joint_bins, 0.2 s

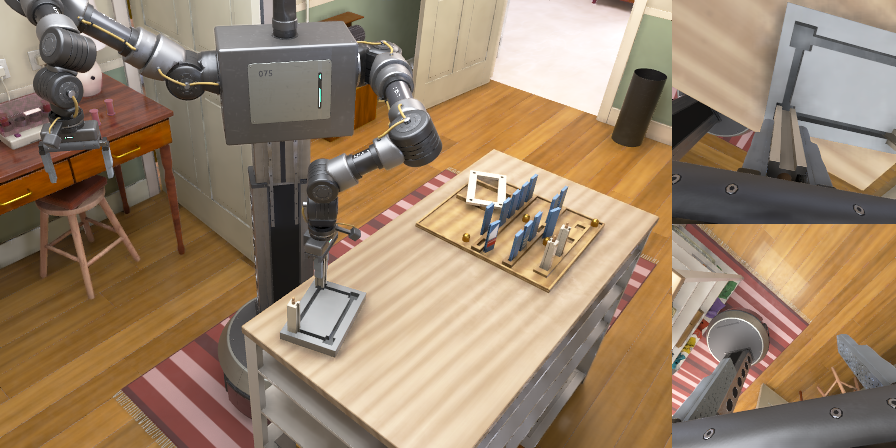R joints -2 127 3 123 -69 31 130, 344 -506 395, 0 0 -100, 0 -100 0, 110. L joints 90 0 -118 104 -63 -7 68, 412 32 85, 0 0 -100, 83 -56 0, 24. Torso joints 860. Base. Camera 1571 -209 1141, -77 18 -61, 21 98 3

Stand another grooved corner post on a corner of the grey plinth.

128 128 128 128 128 128 128 255 127 128 127 127 129 127 126 2 128 128 128 128
